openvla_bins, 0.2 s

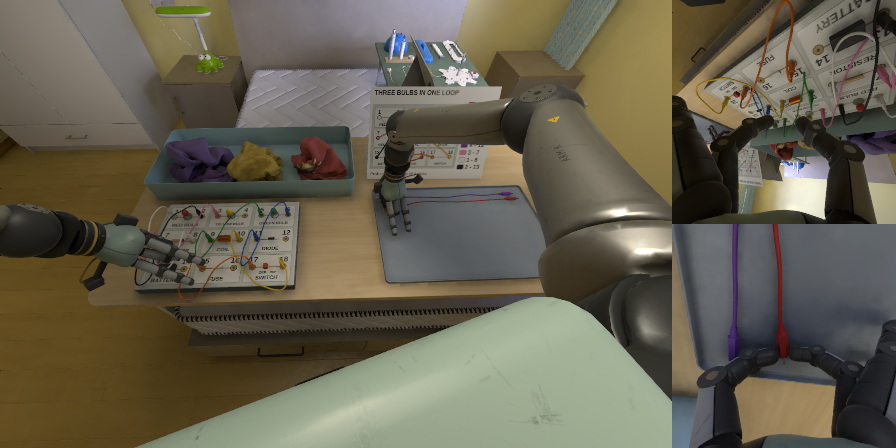R 170 -48 871, 1 62 79, 32 74 -59, 8, tips 0 -14 129, 23 102 129, 0 12 130, -23 101 131. L -371 55 588, 32 19 93, -81 -45 38, 24, tips 0 22 144, 23 -102 129, 0 -19 146, -23 -101 130. Base. Head -19 54. Camera 685, 0 -58 -81

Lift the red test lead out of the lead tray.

128 128 128 128 128 128 2 128 129 128 128 128 128 128 126 128 128 128 128 141 116 133 132 152 166 17 128 124 126 128 129 129 128 134 126 128 129 129 128 128 128 128 128
